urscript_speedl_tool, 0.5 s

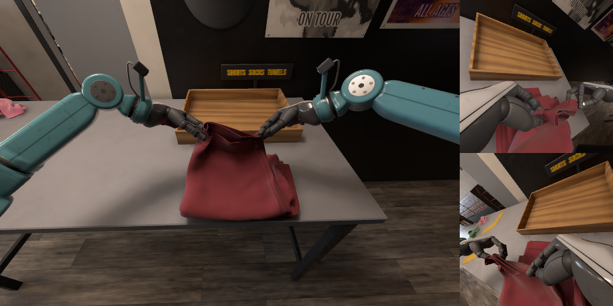R 78 271 364, -83 35 -42, -19 53 82, 0, tips 4 51 118, 20 38 120, 4 66 124. L -66 275 363, 84 35 -41, -18 -54 -82, 2, tips 10 -43 124, 23 -59 125, 4 -62 126. Base. Head 0 43. Camera 1277, 0 68 73, 100 0 0

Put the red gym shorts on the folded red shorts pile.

speedl(in_tool([-0.033, 0.113, 0.007, 0.08, 0.02, 0.27]), a=5) # right
rq_move(254) # right
set_thumb([0.000, 0.000, 0.000]) # right
set_index([0.000, 0.000, 0.000]) # right
set_middle([0.000, 0.000, 0.000]) # right
speedl(in_tool([-0.043, -0.111, -0.011, -0.08, 0.02, -0.26]), a=5) # left
rq_move(255) # left
set_thumb([0.000, 0.000, 0.000]) # left
set_index([0.000, 0.000, 0.000]) # left
set_middle([0.000, 0.000, 0.000]) # left
set_base([0.000, 0.000, 0.000])
set_head([0.00, 0.00])
